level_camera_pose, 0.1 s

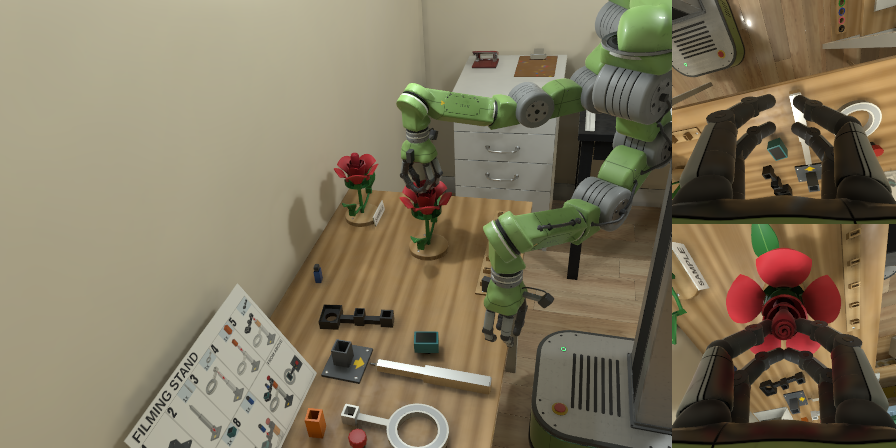R 117 867 1397, 1 100 0, 80 0 -59, 20, tips 18 -18 147, 18 18 147, -18 5 142, -18 -6 143. L 227 930 885, 0 100 0, -57 0 -82, 18, tips 18 17 147, 18 -17 146, -18 -17 147, -18 17 147. Base. Camera 1094, -8 56 82, 99 14 0
R529717599501600500580500441020t500500500i500500500m500500500r500500500 L557733471500600500443500418018t500500500i500500500m500500500r500500500 B500500500

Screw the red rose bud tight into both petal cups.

R529717600500600500560500420005t500515494i500480492m500493497r500507497
